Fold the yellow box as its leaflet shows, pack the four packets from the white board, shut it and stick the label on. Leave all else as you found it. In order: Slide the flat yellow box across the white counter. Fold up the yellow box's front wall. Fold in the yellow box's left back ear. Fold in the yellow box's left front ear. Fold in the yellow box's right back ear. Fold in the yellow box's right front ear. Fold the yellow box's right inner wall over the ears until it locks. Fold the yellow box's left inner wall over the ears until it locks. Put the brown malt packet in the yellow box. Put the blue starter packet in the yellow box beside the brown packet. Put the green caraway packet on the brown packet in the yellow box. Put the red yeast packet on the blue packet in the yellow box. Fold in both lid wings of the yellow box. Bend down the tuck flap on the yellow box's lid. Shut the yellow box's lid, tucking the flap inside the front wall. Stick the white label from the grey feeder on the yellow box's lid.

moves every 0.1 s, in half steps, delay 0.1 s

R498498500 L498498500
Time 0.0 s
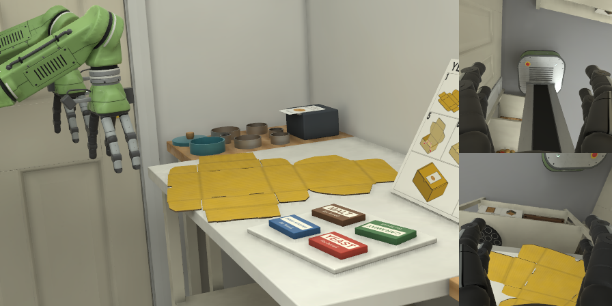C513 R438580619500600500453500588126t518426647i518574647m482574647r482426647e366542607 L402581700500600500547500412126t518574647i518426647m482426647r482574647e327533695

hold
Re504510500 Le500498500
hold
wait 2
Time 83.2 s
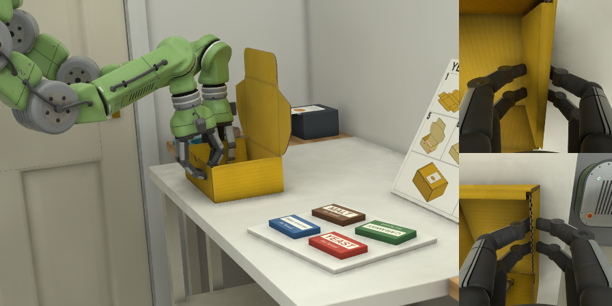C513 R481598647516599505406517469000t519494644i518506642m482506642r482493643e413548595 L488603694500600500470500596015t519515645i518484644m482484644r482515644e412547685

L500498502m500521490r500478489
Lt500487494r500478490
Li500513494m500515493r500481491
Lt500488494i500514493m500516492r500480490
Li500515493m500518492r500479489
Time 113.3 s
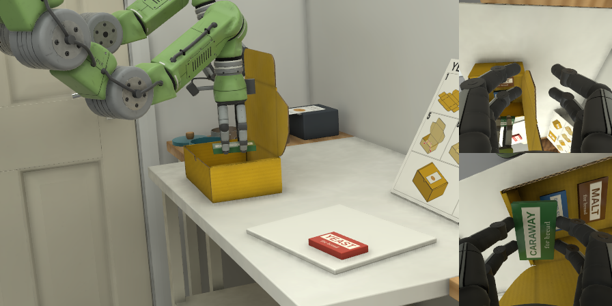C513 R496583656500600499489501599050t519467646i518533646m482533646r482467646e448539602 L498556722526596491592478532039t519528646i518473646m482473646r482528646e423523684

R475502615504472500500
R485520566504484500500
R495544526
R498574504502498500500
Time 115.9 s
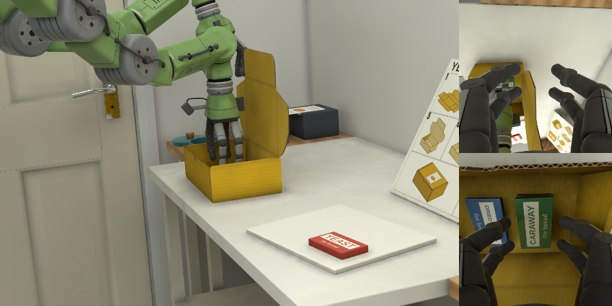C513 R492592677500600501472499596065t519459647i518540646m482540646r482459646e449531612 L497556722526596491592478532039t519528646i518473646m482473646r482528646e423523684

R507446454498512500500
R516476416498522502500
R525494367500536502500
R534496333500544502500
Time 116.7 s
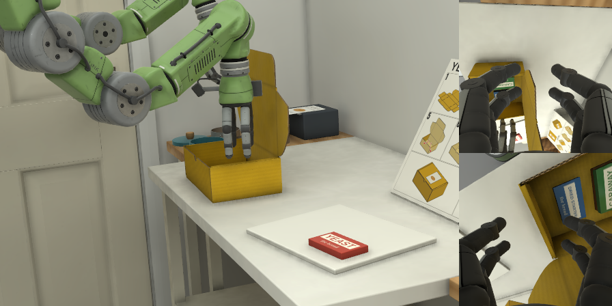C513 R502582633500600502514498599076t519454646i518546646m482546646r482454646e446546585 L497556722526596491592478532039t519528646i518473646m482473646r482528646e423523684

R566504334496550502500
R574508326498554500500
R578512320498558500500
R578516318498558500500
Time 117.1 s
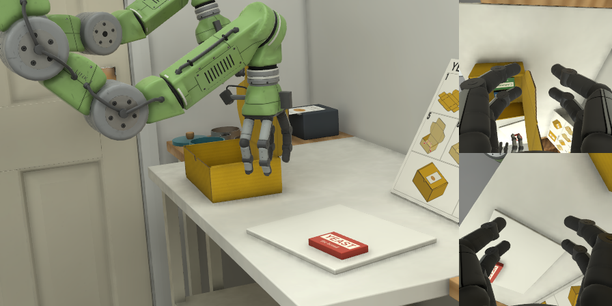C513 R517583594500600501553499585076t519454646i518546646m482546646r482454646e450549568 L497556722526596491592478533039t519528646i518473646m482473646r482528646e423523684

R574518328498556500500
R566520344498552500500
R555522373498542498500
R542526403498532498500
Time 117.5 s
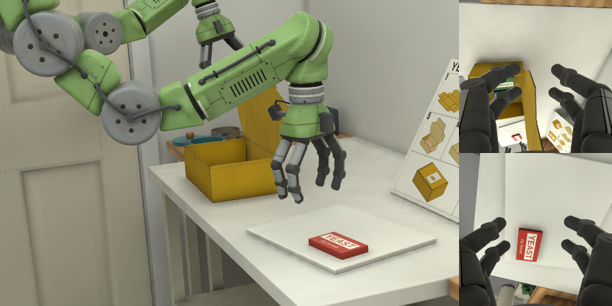C513 R533588561499600501581500559076t519454646i518546646m482546646r482454646e460546557 L498556722526596491592478532039t519528646i518473646m482473646r482528646e423523684

R525536441498520498500
R509542474498510498500
R500530492
R498510498
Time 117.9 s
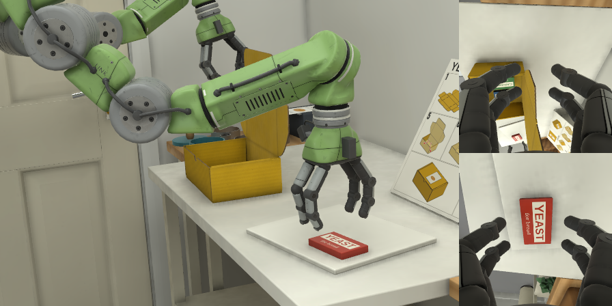C513 R537596550499600501587500549076t519454646i518546646m482546646r482454646e461546554 L498556722526596491592478532039t519528646i518473646m482473646r482528646e423523684

R498500500
hold
R498502500t500502500i500498500m500498500r500502500
R502522498t500504500i500494500m500494500r500506500
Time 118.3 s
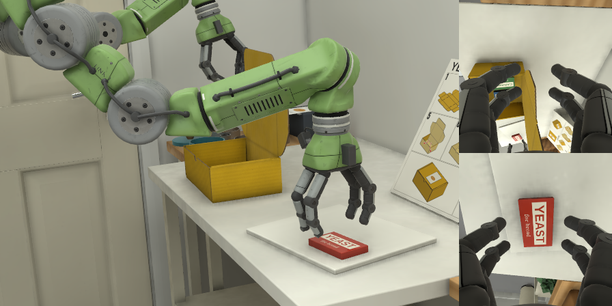C513 R537596550500600501587500548076t519454646i518546646m482546646r482454646e461546555 L497556722526596491592478532039t519528646i518473646m482473646r482528646e423523684

R504542498498498500500t500502500i500497500m500497500r500502500
R502544498t500502500i500497500m500497500r500503500
R500534500t500506500i500492500m500492500r500508500
R498516500t500501500i500498500m500498500r500502500
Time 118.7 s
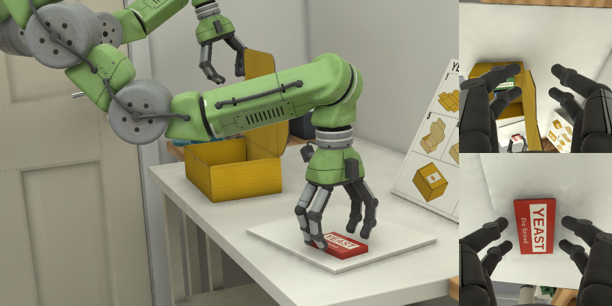C513 R538604550500600500587501549068t519457646i518541646m482541646r482458646e461546555 L498556722526596491592478532039t519528646i518473646m482473646r482528646e423523684

R498502498t500501500i500501500m500501500
Rt500499500r500497500
Rt500503500i500497500m500497500r500503500
Rt500505500i500495500m500495500r500505500
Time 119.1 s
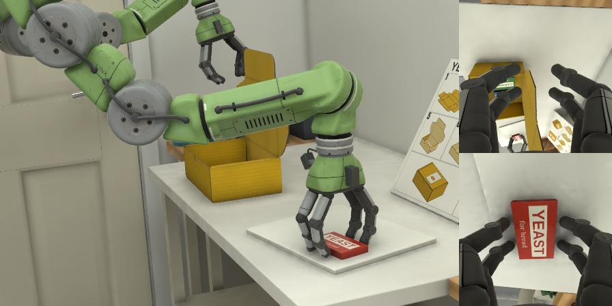C513 R538605550500600500587500549064t519459647i518540646m482540646r482460646e461547555 L497556722526596491592478532039t519528646i518473646m482473646r482528646e423523684

Rt500505500
Rt500505500i500495500m500495500r500505500
Rt500505500i500495500m500495500r500505500
Rt500505500r500505500
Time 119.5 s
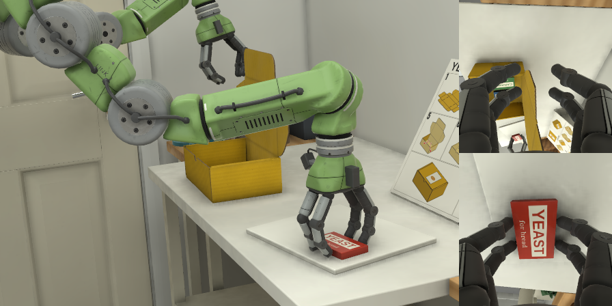C513 R539605550500600500587500549054t519465647i518535646m482535646r482465646e461547555 L497556722526596491592478532039t519528646i518473646m482473646r482528646e423523684

R496502500t500501500i500499500m500499500r500501500
Rt500504499i500493499m500493499r500506499
Rt500508498i500488498m500488498r500511498
Rt500510498i500485498m500485498r500514498
Ri500486498r500513498
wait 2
R496474500m500487497
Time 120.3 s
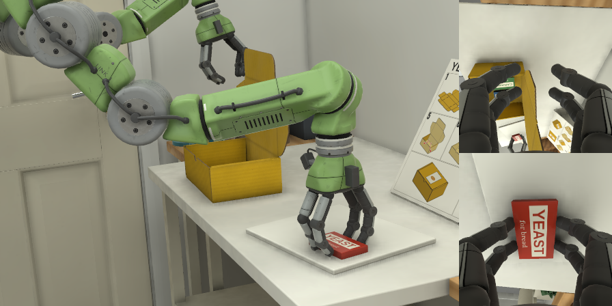C513 R538605550500600500587500549050t519467646i518533646m482533646r482467646e461547555 L497556722526596491592478532039t519528646i518473646m482473646r482528646e423523684

R496450502500498500500
R494440510500496500500
R485450526500492500500
R471456555500484500500
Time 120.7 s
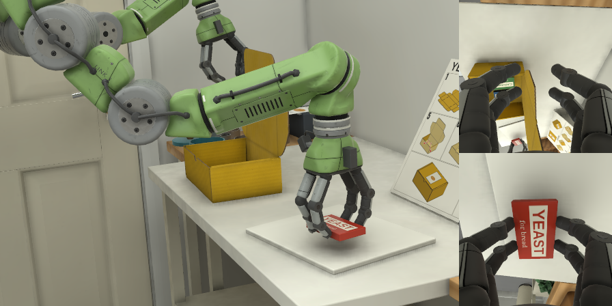C513 R537595553501600500586499552049t519467646i518533646m482533646r482467646e460547556 L498556722526596491592478532039t519528646i518473646m482473646r482528646e423523684

R456462585500474502500
R445464615500464502500
R435468636500458502500
R427472652500452502500
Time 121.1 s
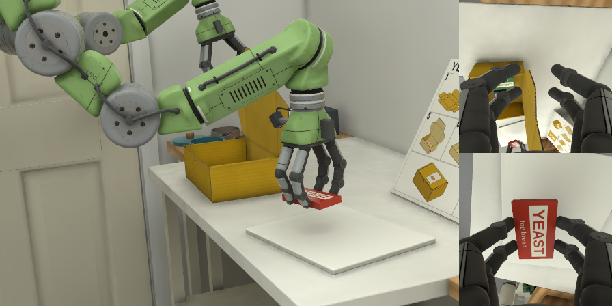C513 R527588575501600499571500570049t519467646i518533646m482533646r482467646e453549564 L497556722526596491592478532039t519528646i518473646m482473646r482528646e423523684

R424476660500448502500
R424480664500446502500
R426484662502446502500
R431490654502448502500
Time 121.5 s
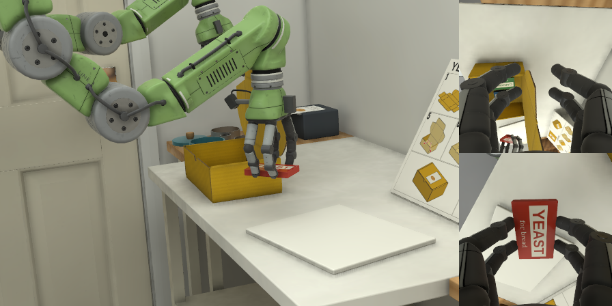C513 R512584608500600499540501592049t519467646i518533646m482533646r482467646e447549576 L497556722526596491592478532039t519528646i518473646m482473646r482528646e423523684

R439494647502446502500
R450498657502438500500
R456500665502432500500
R465502653502436500500
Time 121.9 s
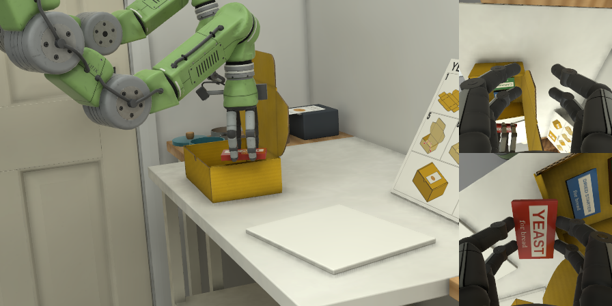C513 R501584641500600499498501600049t519467646i518533646m482533646r482467646e447545591 L497556722526596491592478532039t519528646i518473646m482473646r482528646e423523684

R475506625502448502500
R484526572502468500500
R493550528504486500500
R498576500
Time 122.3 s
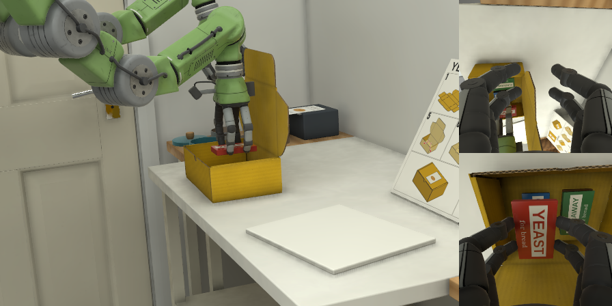C513 R497590659500600498472502596049t519467646i518533646m482533646r482467646e448540601 L497556723526596491592478533039t519528646i518473646m482473646r482528646e423523684

R500584496
R500570496
R500546498
R500520498
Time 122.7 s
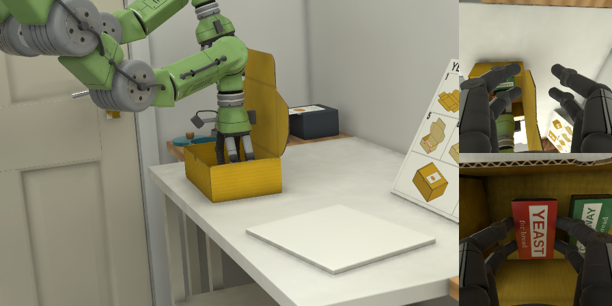C513 R497604659500600499472501596049t519467646i518533646m482533646r482467646e448542600 L497556722526596491592478532039t519528646i518473646m482473646r482528646e423523684

hold
hold
hold
Rt500507498i500491498m500491498r500510498
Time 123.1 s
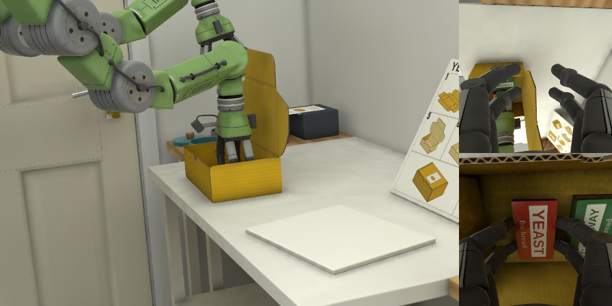C513 R498604659500600500472500596049t519467646i518533646m482533646r482467646e448542599 L497556722526596491592478532039t519528646i518473646m482473646r482528646e423523684

Rt500502500i500497500m500497500r500503500
Rt500499500i500501500m500501500r500499500
R498502496t500499500i500501500m500501500r500499500
Rt500498500i500501500m500501500r500498500
Rt500498500i500502500m500502500r500498500
Rt500495500i500505500m500505500r500495500
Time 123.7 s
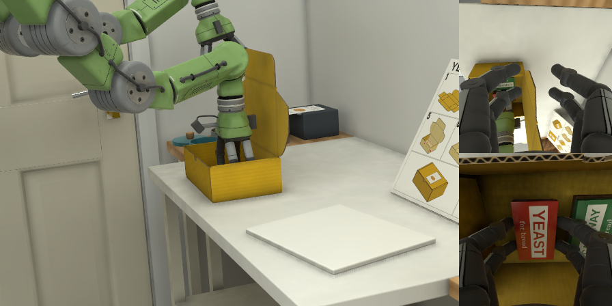C513 R497605659500600500472500596054t519465647i518535646m482535646r482465646e448542599 L497556722526596491592478532039t519528646i518473646m482473646r482528646e423523684

Rr500496500
hold
hold
R498492498
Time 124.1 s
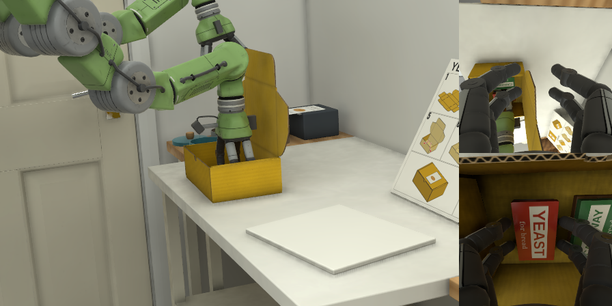C513 R498605659500600500472500596063t519460647i518539646m482539646r482461646e448542599 L497556722526596491592478532039t519528646i518473646m482473646r482528646e423523684

R500456498 L498500502
R500418498t500503500i500497500m500497500r500503500 L500500504498502500500
R500394494500498498500t500508500i500492500m500492500r500508500 L498500502
R502392480498492498500t500502500i500497500m500497500r500503500 L498498500
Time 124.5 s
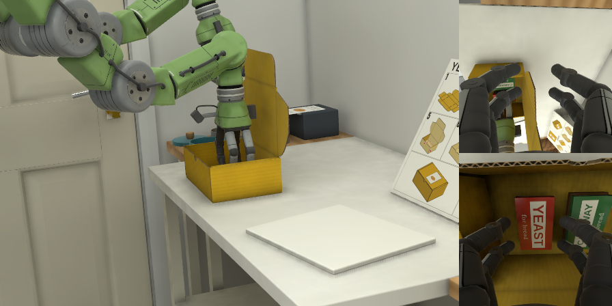C513 R498594659500600500472500596060t519462647i518538646m482538646r482462646e448541600 L498556723526596490592478532039t519528646i518473646m482473646r482528646e424522685

R513408434498468492500t500505499i500492499m500492499r500508499
R523428381496442484500t500504500i500496500m500497500r500503500
R531444345496420478500i500495500m500496500r500504500
R536448337495406474500t500504501i500496501m500496501r500503501
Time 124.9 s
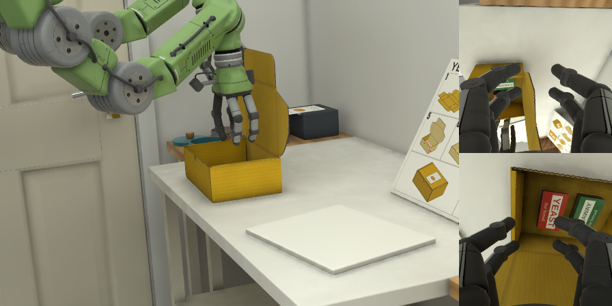C513 R501576643509600500446505584047t519468646i518531646m482531646r482469646e444544588 L498557724526596489592479532039t519528646i518473646m482473646r482528646e424522685

R537452371496406478500t500502500i500497500m500497500r500503500
R540452423496412484500t500506498i500491498m500491498r500509498
R557450473498414488500t500502500i500499500m500499500r500502500
R574452500500414490500r500499501
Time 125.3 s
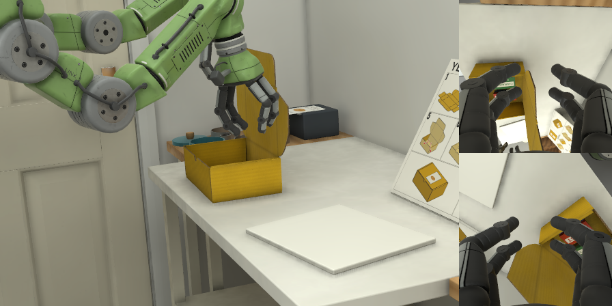C513 R510566620520597510407516533035t519473646i518525645m482525645r482475646e444544578 L497556723526596490592478532039t519528646i518473646m482473646r482528646e424522685

R582454514500418492500t500498501r500497501
R576460514502426492500
R546472507502454494500i500501500
hold
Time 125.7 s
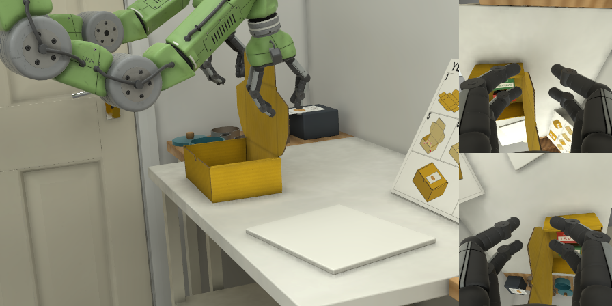C513 R526557624516596521404521479039t519472647i518527646m482527646r482473647e457535580 L498557724526596489592478532039t519528646i518473646m482473646r482528646e424522685

hold
R496496498
hold
hold
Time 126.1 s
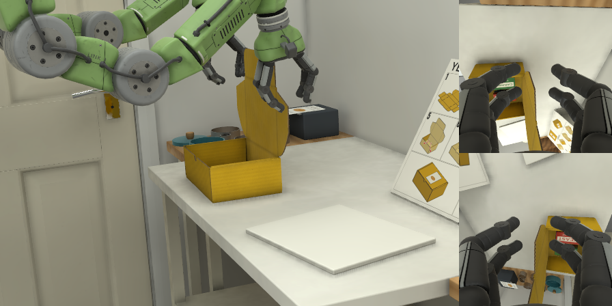C513 R527556623517596522405522477040t519472647i518528646m482527646r482472647e457535580 L497556723526596490592478532039t519528646i518473646m482473646r482528646e424522685

R502502498 L502500496
R502502498
hold
hold
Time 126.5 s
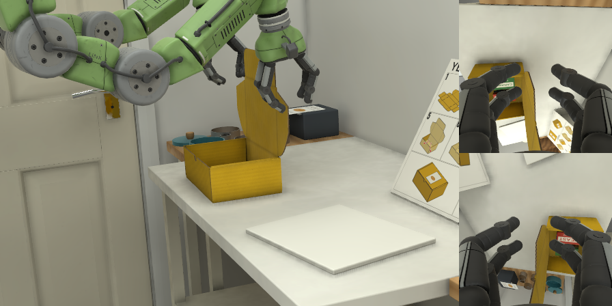C513 R527557624517596521405522477040t519472647i518528646m482527646r482472647e457535580 L498557723526596489592478532039t519528646i518473646m482473646r482528646e424522685

hold
R489508524502500500500t500501500i500499500m500499500r500501500 L505506472502498500500t500496500i500504500m500504500r500496500
R483516548t500505499i500493499m500493499r500507499 L517518446t500497500i500506499m500506499r500494499
R481520558t500502500i500498500m500498500r500502500 L521524436502498500500t500499500i500502500m500501500r500499500
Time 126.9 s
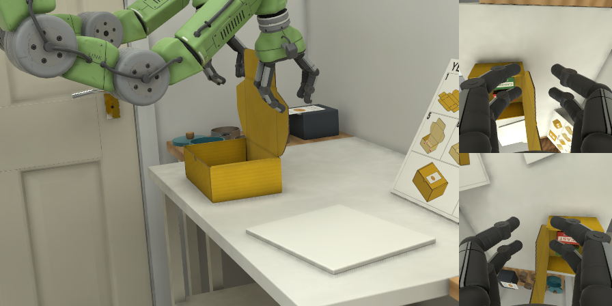C513 R526558627517596522405522477039t519473647i518527646m482527646r482473647e456536582 L499558720526596490592478532036t519526646i518474646m482474646r482526646e424524681

R483520554t500505500i500496500m500496500r500505500 L519522440t500496500i500504500m500504500r500496500
R487520544i500496501m500496501r500504501 L517520450i500504501m500504501r500496501
R491516534t500505500 L513516462
R494508518t500505500i500495500m500495500r500505500 L506508478t500496500i500504500m500505500r500495500
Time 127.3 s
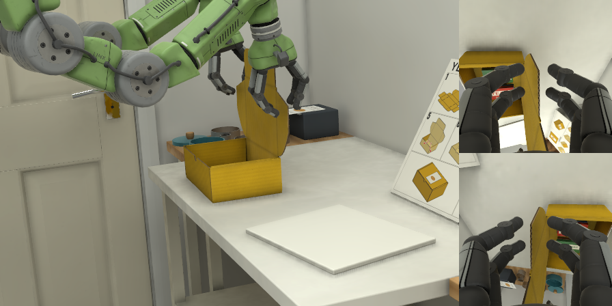C513 R524563638516596522405521477028t519478646i518522647m482522647r482479647e455537586 L503563708526596491592478533027t519522646i518479647m482479647r482522647e424528676

R496502504502500498500t500502500i500496499m500496499r500505499 Lt500496501i500503500
Rt500508497i500486495m500486495r500514495 Lt500495499i500509497m500509497r500491497
Rt500504500i500496500m500496500r500504500 Lt500499500i500502500m500502500r500498500
Ri500498501m500498501r500503501 Lt500495500i500504500m500504500r500496500
